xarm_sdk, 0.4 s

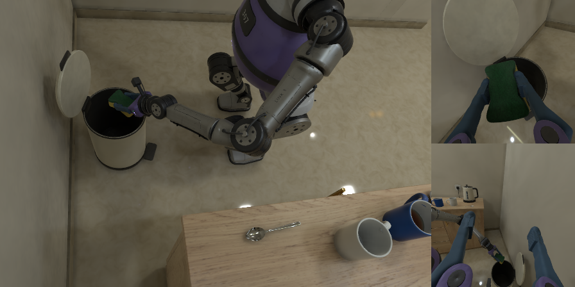R 475 -177 1130, 27 96 -7, 94 -28 -17, 100. L 584 132 509, 61 -52 -60, -65 -76 0, 42. Camera 560 788 1492, -25 -41 -87, -96 17 20
right.set_servo_cartesian([474.7, -176.8, 1130.1, -112.9, -79.6, 6.7])
right.set_gripper_position(850)
left.set_servo_cartesian([583.6, 131.9, 509.4, -180.0, -53.1, -40.5])
left.set_gripper_position(353)

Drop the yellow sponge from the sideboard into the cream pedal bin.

right.set_servo_cartesian([474.6, -176.8, 1130.1, -112.7, -79.6, 6.5])
left.set_servo_cartesian([599.6, 95.9, 417.0, -180.0, -52.9, -40.1])
left.set_gripper_position(331)
